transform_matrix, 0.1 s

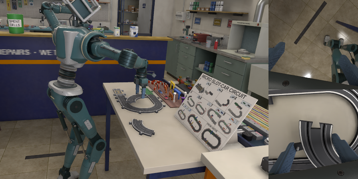R 292 -386 53, 0 0 -100, -25 -97 0, 73. L 326 445 320, 0 0 -100, 0 -100 0, 110. Base. Camera -694 -1444 581, 62 71 -33, 76 -64 6
right matrix: 0.967 -0.253 0.000 0.292 -0.253 -0.967 -0.001 -0.386 0.000 0.001 -1.000 0.053; gripper: 0.073
left matrix: 1.000 0.002 0.001 0.326 0.002 -1.000 0.000 0.445 0.001 0.000 -1.000 0.320; gripper: 0.110
base: 0.000 0.000 0.000

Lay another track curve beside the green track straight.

right matrix: 0.909 -0.417 0.000 0.320 -0.417 -0.909 -0.001 -0.357 0.000 0.001 -1.000 0.053; gripper: 0.062
